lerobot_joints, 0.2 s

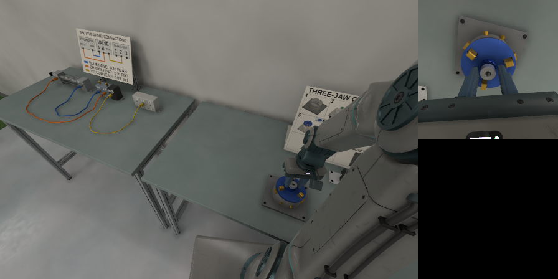R joints 31 6 13 138 -3 36 -16, 355 -103 101, -1 0 -100, -1 100 0, 33. Torso joints 513. Base. Camera 3 159 675, 68 7 -73, 11 -99 0
{"j1.pos": 30.9, "j2.pos": 6.5, "j3.pos": 12.5, "j4.pos": 138.2, "j5.pos": -3.0, "j6.pos": 35.8, "j7.pos": -16.4, "grip.pos": 30, "t1.pos": 513.4, "forward.pos": 0.0, "left.pos": 0.0, "turn_left.pos": 0.0}

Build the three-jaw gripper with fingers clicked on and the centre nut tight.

{"j1.pos": 33.6, "j2.pos": 6.4, "j3.pos": 15.3, "j4.pos": 138.3, "j5.pos": -3.7, "j6.pos": 35.5, "j7.pos": -46.9, "grip.pos": 30, "t1.pos": 513.4, "forward.pos": -0.1, "left.pos": 0.0, "turn_left.pos": 0.0}
